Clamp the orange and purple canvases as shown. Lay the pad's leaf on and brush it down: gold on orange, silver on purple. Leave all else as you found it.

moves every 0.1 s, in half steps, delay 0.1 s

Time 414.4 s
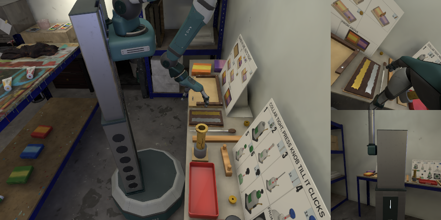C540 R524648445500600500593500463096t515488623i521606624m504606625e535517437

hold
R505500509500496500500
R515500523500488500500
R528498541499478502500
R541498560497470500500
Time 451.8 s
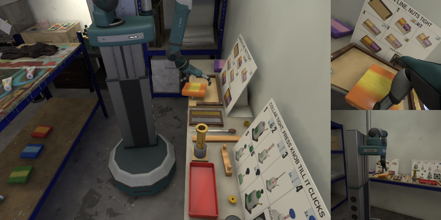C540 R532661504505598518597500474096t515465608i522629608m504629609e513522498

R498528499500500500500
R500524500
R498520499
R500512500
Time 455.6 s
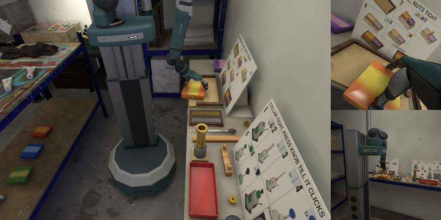C540 R532667504505598518597500474096t515485622i522605625m504612621e514528498

hold
R501500498
R500496500
R497498503502502501500t498499500i499506498m500504498
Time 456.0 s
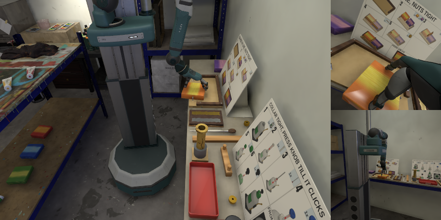C540 R532666504505598518597500474096t516491624i521600626m504611622e514528498

R496500505503502500500t501483492i500520490m500513492
R496500505t505473485i500528483m500514491
Rt500477486m500512491
Rt496488490i500512490m500508494
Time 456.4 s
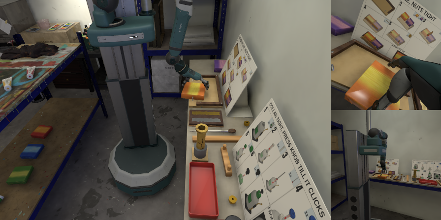C540 R532666505505598519596500473096t518473615i521621616m504624614e514528498

Rt497495494i500505494m500504496
hold
Ri500501499
R500502500
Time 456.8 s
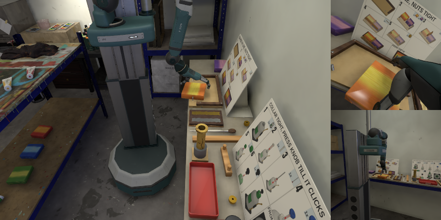C540 R532666505505598519596500473096t515464607i521628608m504629609e514528498

R500510500
R498518499
R498522499
R500520500
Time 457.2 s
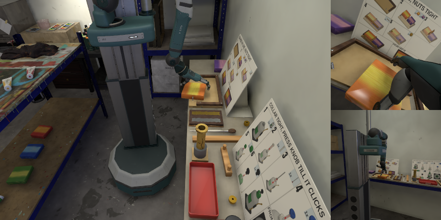C540 R531668504505598519596500473096t515464607i521629608m504629609e514530498

R500514500
hold
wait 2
Rt500504505i500493505m500496504
hold
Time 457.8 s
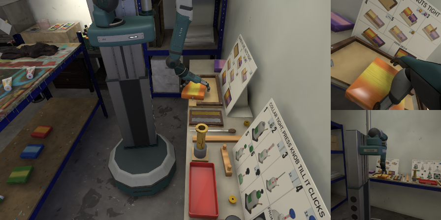C540 R532671504505598519596500473096t515464607i521629608m504629609e514533498

Rt500504504i500494505m500495504
Rt500504503i500495504m500495504
Ri500495504m500495504
Rt500503502i500494504m500495504
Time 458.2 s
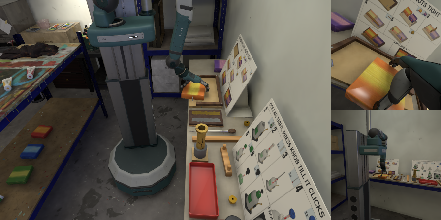C540 R532671504505598519596500473096t515469612i521622614m504624614e514533498

Rt500503502i500494504m500495504
Rt500501500i500497502m500495503
Rt500497498i500500499m500495504
Ri500500499m500495503
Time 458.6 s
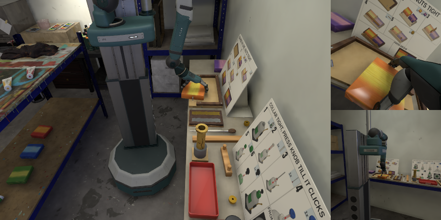C540 R532671504505598519596500473096t515472614i521617618m504617619e514533498

Rt500501500i500498501m499500500
Rt500506503i500496502m500500499
Rt500509504i500494503m500499499
Rt500508504i500493503m500496500
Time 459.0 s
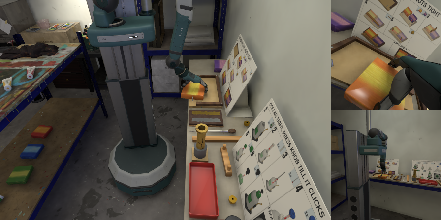C540 R531671504505598519596500473096t516472614i521616618m504616620e514533498

Rt499505503m500495501
Rt499504502i500491504
hold
Rt499503501
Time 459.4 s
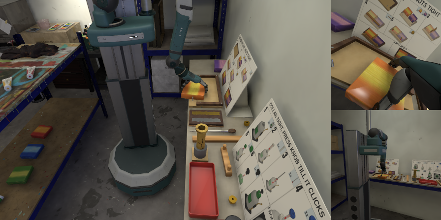C540 R531671505505598519596501473096t516476616i521617618m504616619e514533499

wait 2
R513500500498498499500
R523500504497496500500
R530500504496492499500t499501500m500493502
R530500504494492501500
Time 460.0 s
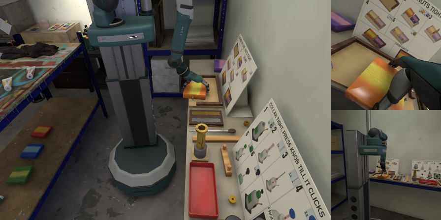C540 R534671505504598518597501476096t516476616i521617618m504616619e514532499

R530500504494492501500
R532500508496492499500
R530502514497492500500
R529502519497492500500
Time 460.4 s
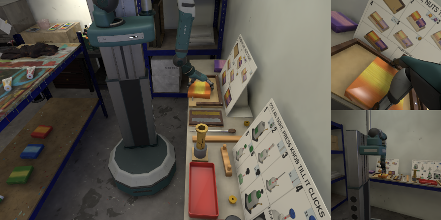C540 R541671507503599515598500482096t517475616i521616618m504616620e514531500

R529500521498492499500
R526500525498494499500
R525502526500494500500
R523502529501494498500
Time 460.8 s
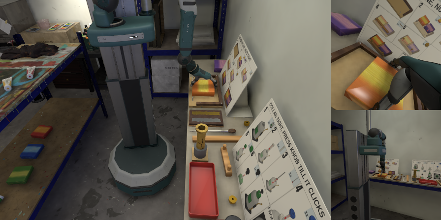C540 R546671512502599514599500487096t516475616i521616618m504616620e514531504

R518500531
R513502534504498498500
R509502536506500499500
R505500538507500498500
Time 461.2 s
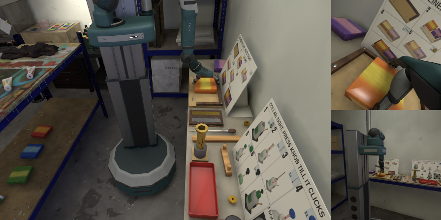C540 R550671519502599516599500489096t516475616i521616618m504616620e514531508

R505500538507500498500
R505502538507500498500
R505502535506500499500
R503500531506500499500
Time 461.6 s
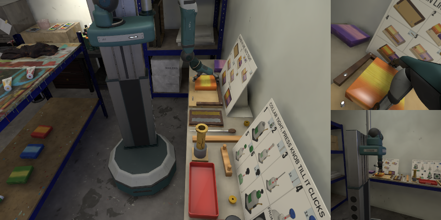C540 R551671526502598521599500489096t516475616i521616618m504616620e513532513

R502500520
hold
hold
hold
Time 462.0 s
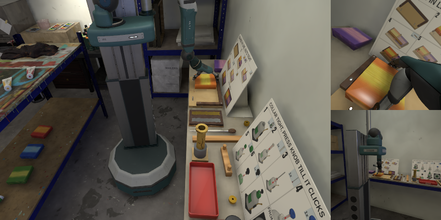C540 R552671530502597523599500489096t516475616i521616618m504616620e513532516

R505500504
R508500506501500498500
R512500507
R512498507t498502501i500490504m501493502
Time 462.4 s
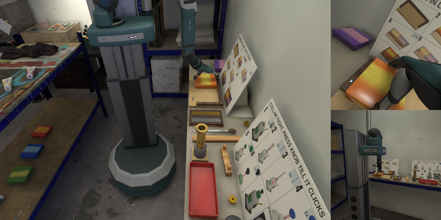C540 R552671531502597523599500489096t516475616i521616618m504616620e513532516

hold
R506500502
hold
R504500501
Rt498502501i500493503m501496501
Rt500501500i500498501m500499500
Rt498499499i500501499m500501499
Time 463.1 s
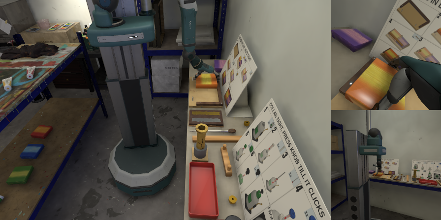C540 R553670531502597524599500489096t515475616i521616619m504615620e513533516

Rt503496498i500503498m500503498
Rt500495496i500505496m500505496
Rt499495496i500506495m500507495
hold
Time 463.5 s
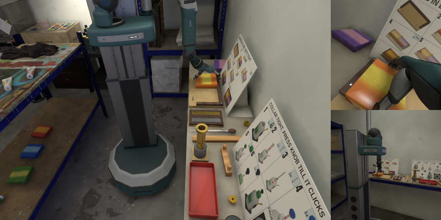C540 R554670532502597524599500490096t515470613i521620615m504619617e513533516

Rt500499499
Rt501502501i500501500
hold
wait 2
R500486500t500495495i500505495m500505495
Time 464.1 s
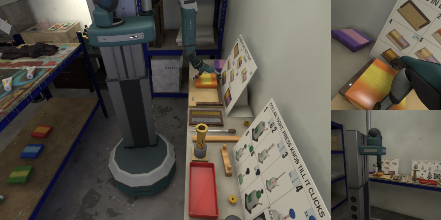C540 R554670531503597523599500490096t515470612i521623613m504624614e513533516

R499470502t500494494
R494456501t500496496
R489450501
R492452501
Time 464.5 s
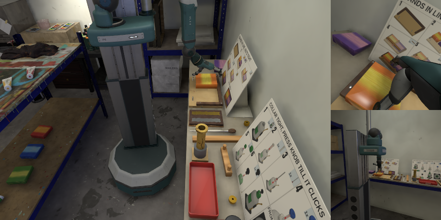C540 R553664531503597524599500490096t515464607i521628608m504628610e512528516

R493462502
R496480502
hold
hold
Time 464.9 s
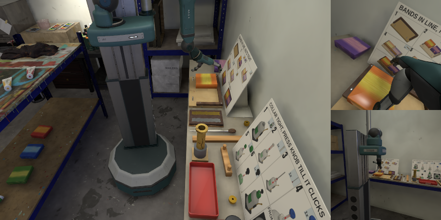C540 R552657532503597524599500490096t515465607i521628608m504629609e510520516

R500500500500500500500
B499500501
B493500510
B482500526
R499500504 B470499548
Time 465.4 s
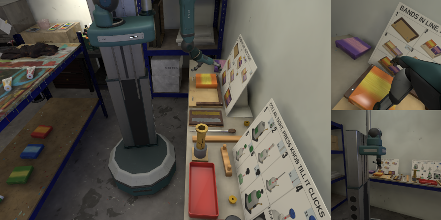C540 R552657534502597524600500490096t515465607i521628608m504629609e510520517

R498500509 B460497567
B454496577
R499500502 B453496575
B457496569
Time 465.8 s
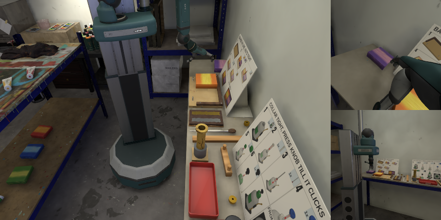C540 R545658571498597524600500507096t515465607i521628608m504629609e507520544

B465497557
B476497540
R501498496500500500500 B489498519
hold
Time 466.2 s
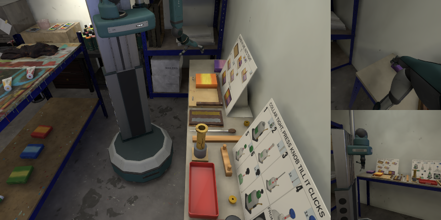C540 R534658600495597523598500521096t515465607i521628608m504629609e500520571

hold
R500500497
R497500503
R499500502
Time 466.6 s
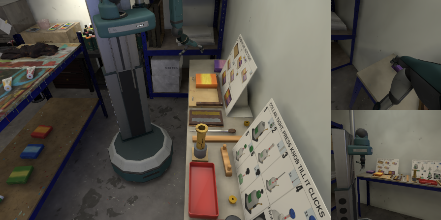C540 R534657599495597523598500521096t515465607i521628608m504629609e499520572

hold
hold
hold
hold
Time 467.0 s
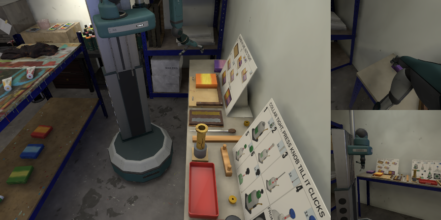C540 R534657599495597523598500521096t515465607i521628608m504629609e499520572

R518502494500504500500 B500500500
R539504488503508500500
R562508482504514501500
R580510476504518501500
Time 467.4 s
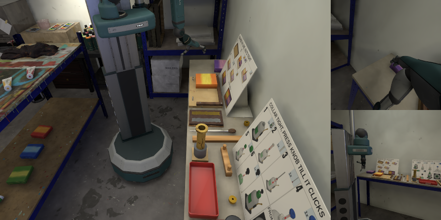C540 R539658598496597524599500517096t515465607i521628608m504629609e500521570

R595510473506520499500
R598510470506520499500
R601510469506520499500
R602512468506520499500
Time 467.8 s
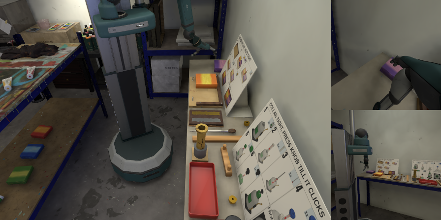C540 R559660593499596528600500503096t515465607i521628608m504629609e505526564

R602510468507520498500
R601510467507518498500
R597510468504516498500
R590510470504514498500
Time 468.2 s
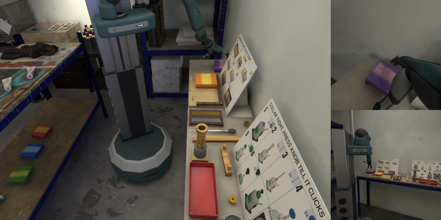C540 R580663587503595533599501490096t515465607i521628608m504629609e509535557

R570508475504512498500
R548504483504508498500
R525502489
R508500494
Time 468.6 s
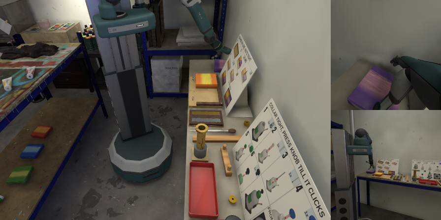C540 R593664583506594535598501483096t515465607i521628608m504629609e510545553

hold
hold
R496516502
R493530505
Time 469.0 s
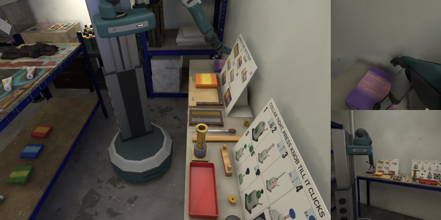C540 R593664583506594535598500482096t515465607i521628608m504629609e510546553

R493538505
R496534505
R496532502
R498526499
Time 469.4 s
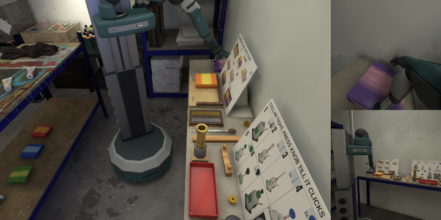C540 R592672584506594535598500483096t515465607i521628608m504629609e509552553

hold
hold
R500498500
R500500500
hold
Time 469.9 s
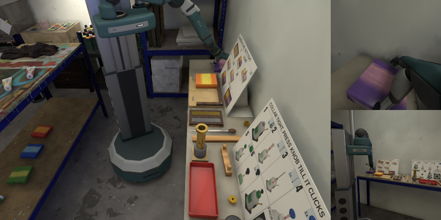C540 R592674584506594535598500483096t515465607i521628608m504629609e509556553

Rt500504504i500496504m500496504
Rt500505505
Ri500495504m500495504
Rt500504503i500494504m500495504
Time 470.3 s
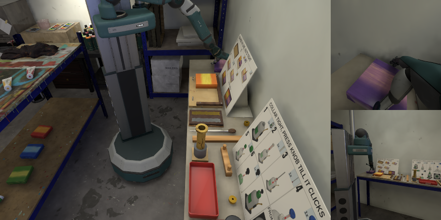C540 R592675584506594535598500483096t515467610i521626611m504626612e509556553

Ri500495504m500495504
Rt500503502i500496504m500495504
Rt500497497i500496503m500495503
Ri500494504m500495504
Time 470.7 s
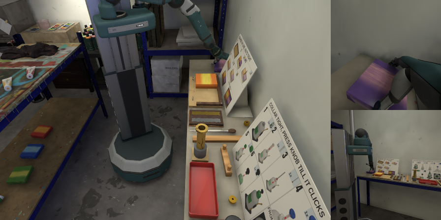C540 R592675584506594535598500483096t515472613i521620616m504620617e509556553

Ri500498501m500495503
Rm500495503
Rm500494503
Rt500501501i500497502m500499500
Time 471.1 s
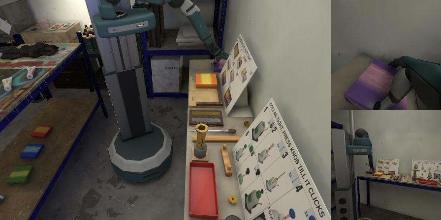C540 R592675584506594535598500483096t515468610i521617618m504615621e509556553

Rt500504503i500494503m500499500
Rt500507504i500493503m500498499
hold
Rt500506504i500495502m500496501
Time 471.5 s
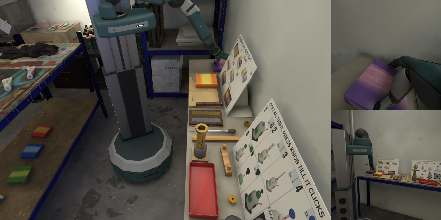C540 R592674584506594535598500483096t515469611i521613619m504613621e509556553

Ri500495502
Rt500504503m500496502
Rt499503501i500494502m500495501
Rt498501500i500493503m500493502
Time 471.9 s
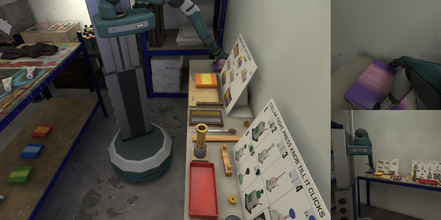C540 R592674584506594535598501483096t516473614i521614619m504614621e509556553

hold
R498502499498498499500
R490502497496494499500
R477502496493490499500t497500500i500492503m501493502
R463502495490486499500
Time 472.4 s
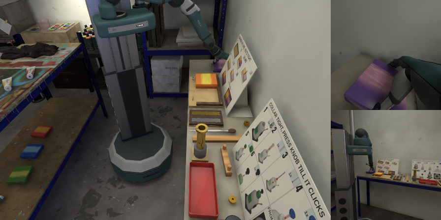C540 R591674584505594533599500485096t516473614i521614619m504613622e509555553

R454502496487484500500
R450502495486482501500
R450502495484480500500
R451502493484480500500
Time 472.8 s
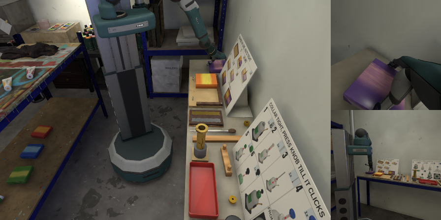C540 R582674582501597525600499496096t516472613i521613620m505612622e509549554

R451502493484480500500
R450502492484480500500
R450502492486480498500
R449502489487480497500
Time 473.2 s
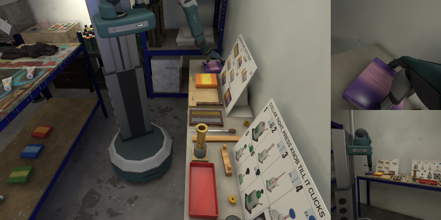C540 R572674581499599514599500511096t516472613i521613620m505612622e509543556

R451502487487480497500
R452502489486480498500
R454502490486480498500
R458502491488484498500
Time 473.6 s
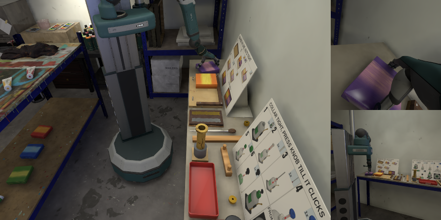C540 R562674578499600505597500524096t515472613i521613620m505612622e509539556

R467502493491488498500
R481502497496492499500t500501500i501493503m499494501
R493502499
hold
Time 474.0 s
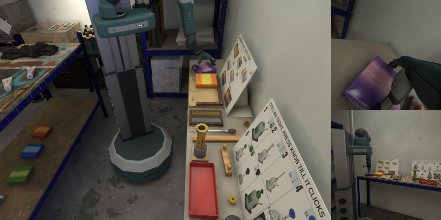C540 R557674577500600500595500531096t515473614i521614620m505613622e509537557

Ri501491503m499493501
Rt499500500i501493503m499494501
Rt500499500i500498501m500498500
R498500499t500499499i500501499m500501499
R498498499t500497498i500503498m500503498
Rt500495496i500505496m500505496
R496498499t501491492i500513490m500513490
R491498498t500495495i500510492
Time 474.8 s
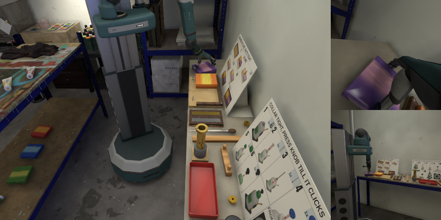C540 R557674577500600500595500531096t515469612i521617617m504616620e509536557

R490500497t500500499i500506495
R491500498m500502498
R493500499t500502502
hold
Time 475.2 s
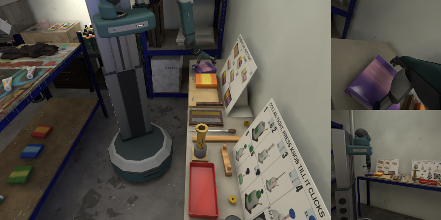C540 R555674577500600500595500531096t515466608i521627610m504628611e509536557

hold
hold
Rt500503503i500495504m500495504
Rt500505504
Ri500495504m500495504
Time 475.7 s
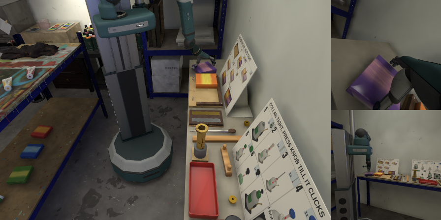C540 R555674577500600500595500532096t515468611i521625612m504625613e509536557

Rt500503502i500495504m500495504
Ri500495504m500495504
Rt500502501i500500499m500494504
Rt500497498m500494504
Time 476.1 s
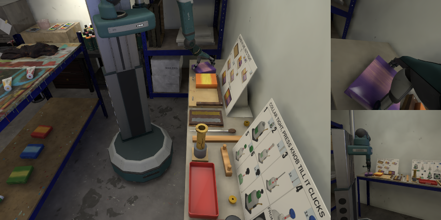C540 R555674577500600500595500532096t515472613i521620616m504619618e509536557

Ri500502498m500496502
Rt500499500i500496503m500499500
Rt500504503i500493504m500499499
Rt500507504i500492504m500498499
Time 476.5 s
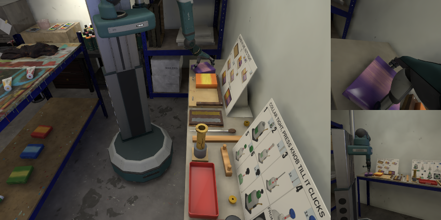C540 R555674577500600500595500532096t515470613i521619615m504616620e509536557

Rm500498500
Rt500506503i500495503m500496502
Rt500506503
Ri500494503m500495502
Ri500493503m500494502
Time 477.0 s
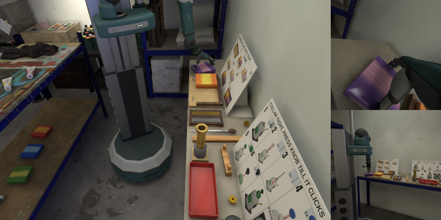C540 R555674577500600500595500532096t516476616i521616618m504616620e509535557

hold
Rt499503501
hold
R501502498
R501512498
R501518498
R500514500t497502501
